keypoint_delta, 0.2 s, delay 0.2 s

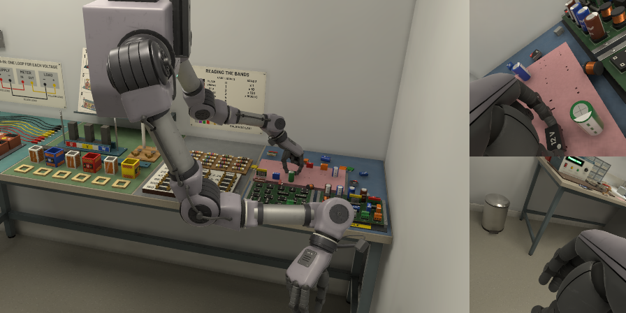R 196 734 771, 9 98 -19, -77 -5 -64, 26, tips 15 26 124, 22 67 125, 5 67 125, -11 40 66, -27 38 59. L 261 824 1649, 0 100 0, -100 0 8, 15, tips 15 -26 124, 22 -68 126, 5 -45 63, -12 -42 56, -28 -39 51. Base. Camera 844, 1 42 91, 100 -3 0

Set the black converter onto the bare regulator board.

R500500500503500503497500497t500500500i500500500m500501500r500500500l500500500 L495448491515500500486500502t502488497i499514496m500500500r500500501l500500500 B500500500
